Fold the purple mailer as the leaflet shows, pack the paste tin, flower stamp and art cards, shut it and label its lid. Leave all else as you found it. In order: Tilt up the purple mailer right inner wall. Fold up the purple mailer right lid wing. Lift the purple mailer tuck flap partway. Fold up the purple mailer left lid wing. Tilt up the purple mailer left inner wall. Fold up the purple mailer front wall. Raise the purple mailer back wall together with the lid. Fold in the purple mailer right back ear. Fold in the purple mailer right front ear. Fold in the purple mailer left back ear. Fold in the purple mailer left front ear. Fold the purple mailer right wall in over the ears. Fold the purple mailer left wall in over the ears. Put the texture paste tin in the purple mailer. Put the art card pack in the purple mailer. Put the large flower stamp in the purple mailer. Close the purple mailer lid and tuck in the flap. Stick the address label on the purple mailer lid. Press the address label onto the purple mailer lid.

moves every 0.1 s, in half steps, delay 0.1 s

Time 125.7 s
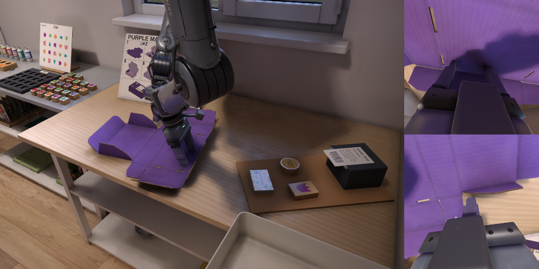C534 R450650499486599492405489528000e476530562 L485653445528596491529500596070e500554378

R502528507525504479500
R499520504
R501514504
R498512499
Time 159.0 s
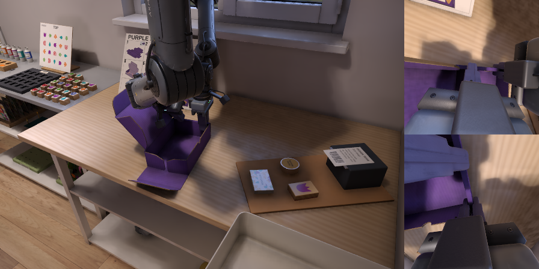C534 R499645477502600506533493594011e503541548 L478637483532581549591488460000e488556381

L517462419480460497500
L515476395477450494500
L502486390479448494500
L494498387478448496500
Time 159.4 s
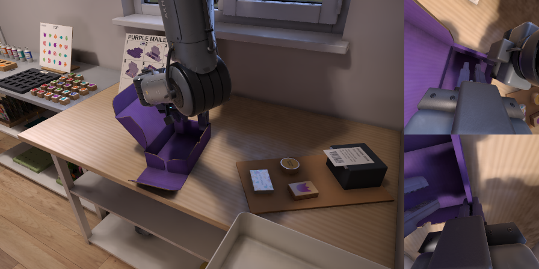C534 R498645477502600505533494594010e503540548 L481631468522586546597483485022e500553367

L490504388476448496500
L488508387476450496500
L488508387478450496500
L488508387478450496500
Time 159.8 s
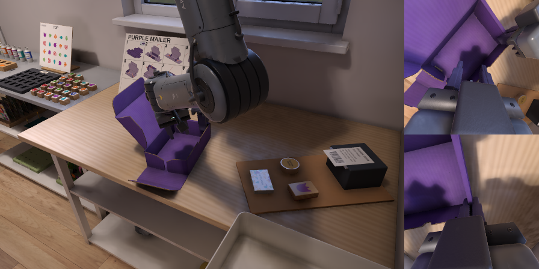C534 R498645477502600505533494594010e503540548 L479631444509592537594480527040e512546350

L487508389479450494500
L483508388477448494500
L479510388476450496500
L476512389478450496500
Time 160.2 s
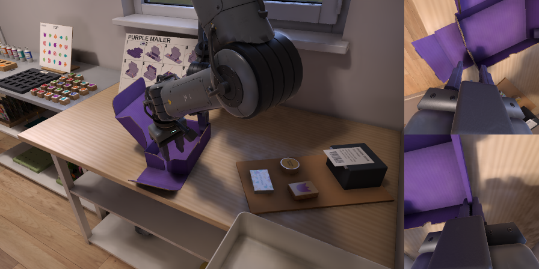C534 R498645477502600505533494594010e503540548 L476632419501597523576484564040e519537339

L474514391478450496500
L471514392476450496500
L472520401479454494500
L485548437486472497500
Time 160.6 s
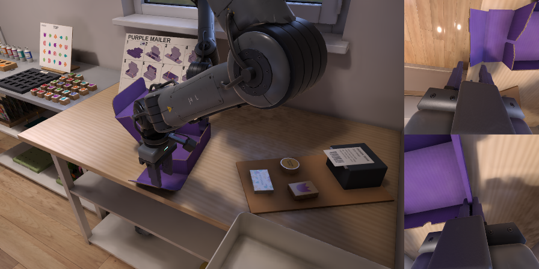C534 R498645477502600505533494594010e503540548 L469636392499600504541497591040e525533338

L496576477
L499574497
L500554500500500500500
L500530500
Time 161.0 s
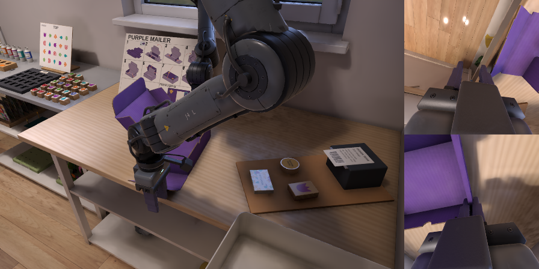C534 R498645477503600505533494594010e503540548 L468648387500600500534500594040e522537341

L498512499
hold
hold
hold
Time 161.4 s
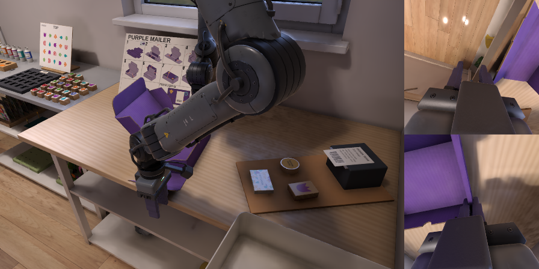C534 R498645477503600505533494594010e503540548 L468653387500600500533500594040e520539343

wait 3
R501508503
L498500499
hold
hold
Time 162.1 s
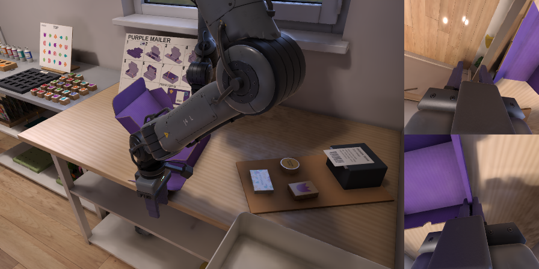C534 R498645477502600505533494594010e503540548 L467653387500600500533500594040e520539343

hold
L502502513504500499500
L505502527507500498500
L510498538510500495500
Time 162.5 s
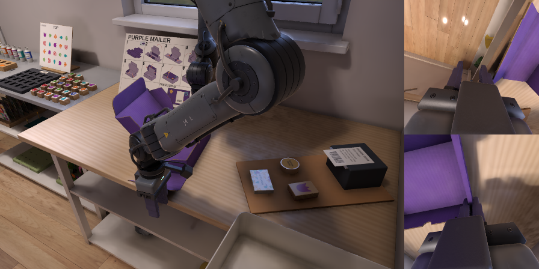C534 R498645477503600505533494594010e503540548 L468653388500600501533499594040e520539343

L515490542512502496500
L516482544515500495500
L515476540517500493500
L511468534524500492500
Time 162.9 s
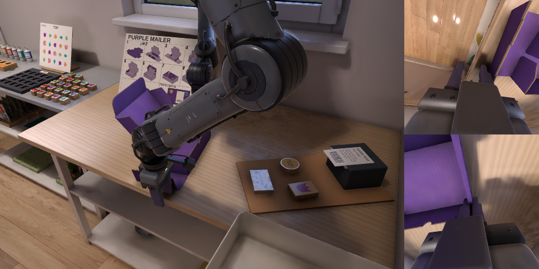C534 R498645477503600505533494594010e503540548 L471650398504599512533487593040e524539348

L511462529531500490500
L512466532535500487500
L514472539535500487500
L516478544535500487500
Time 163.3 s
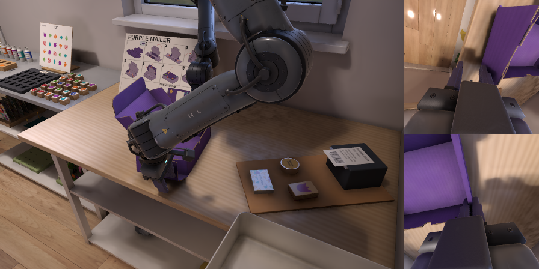C534 R498645477503600505533494594010e503540548 L473643406512593534531464588040e527540354

L517484547536500488500
L518490545534502489500
L518494545529502489500
L518494545520500492500
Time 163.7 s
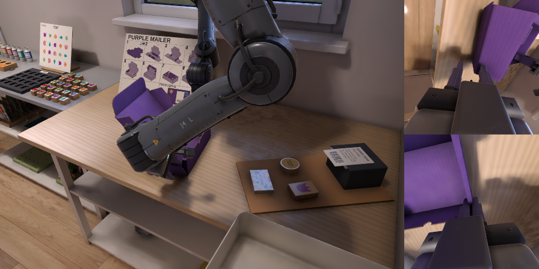C534 R498645477503600505533494594010e503540548 L476639414519582554528443577040e523543356

L518494545508500496494
L516498538496500501500
L511504527485500505500
L505510515478500509500
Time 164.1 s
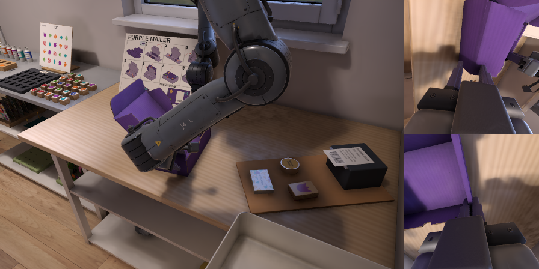C534 R498645477503600505533494594010e503540548 L480638424521578559526438574040e525543361

L504514508471502509500
L500516500469500510494e528486510
L500514500468500512500
L498512495468500512494
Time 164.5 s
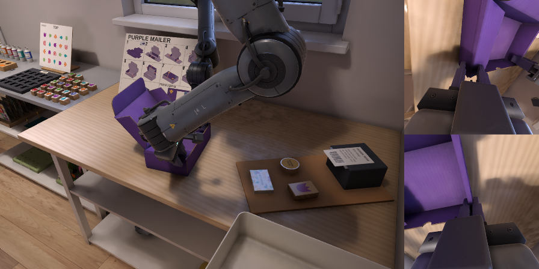C534 R498645477502600505533494594010e503540548 L481640426516588545530453583028e529541362

L496512492468500512500
L498510493468500512494
L498508493468500512500
L498508493468500512496
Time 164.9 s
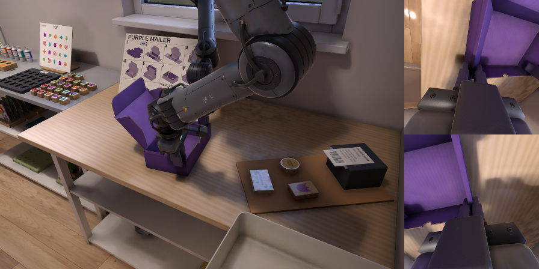C534 R498645477502600505533494594010e503540548 L480642426508597523533475591017e529540358

L500508489469500510500
L499510491476500506500
L499514491485500505495
L499516491490500505500
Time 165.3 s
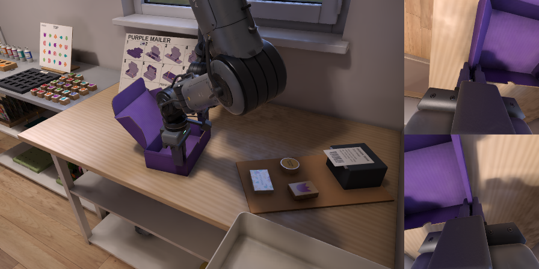C534 R498645477502600505533494594010e503540548 L480643426501600502534498594014e515546355

L500518489490500503500
L500518489490500503500
L500518489490500503496
L500518489490500503504
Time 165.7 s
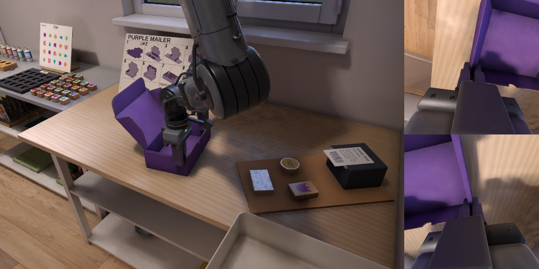C534 R498645477502600505533494594010e503540548 L480643426499600497533503594013e512548355

hold
hold
hold
R501508503504500499516 L500514494
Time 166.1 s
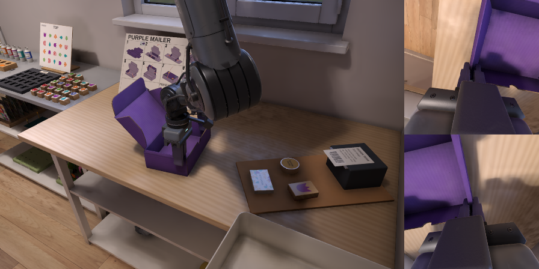C534 R498645477502600505533494594010e503540548 L480643425498600494533506594013e510549356

R501500503 L501514496
R501460503
R497420503501496503497e467482533
R476432506495474509494e439478540 L501512496
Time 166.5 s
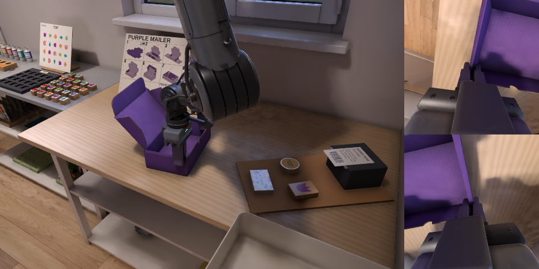C534 R498639476502600506533494594026e500538552 L480643425498600494533506594013e509549356

R453466506486450516494
R444484490482440519500
R449490471482438519500
R454492456481440518500
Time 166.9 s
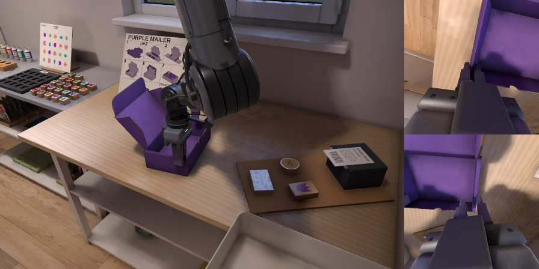C534 R490632476492600496503505600026e489535557 L480643425498600494533507594013e509549356

R460494452481440518500
R461496448480440520500e453500496
R464496447480440520494e449498494
R463496448481440518500
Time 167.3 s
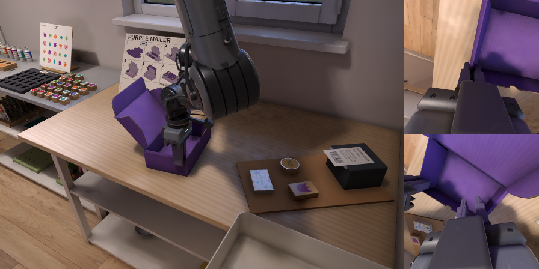C534 R480631465483595475456515589020e479535557 L480643425498600494533507594013e509549357

R468496448481440518500
R468498448480440520500
R470502449481440518495
R468504448483446517500e441500474
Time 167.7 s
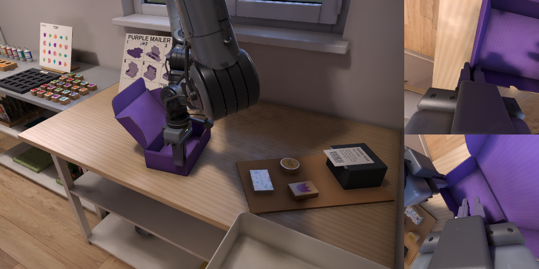C534 R472630454486588454419516557014e469534555 L480643425498600494533507594013e509549357

R469506450486456514497
R471510451491474507500
R468514452497492501497
R468516452
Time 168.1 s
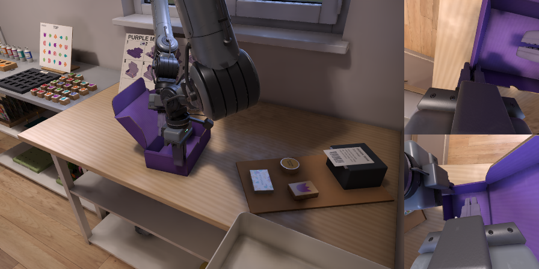C534 R465632441494581442404511525000e457537546 L480643425498600494533507594013e509549357

R471516457 L503512499498502499504
R481518470
R491520484
R499520497
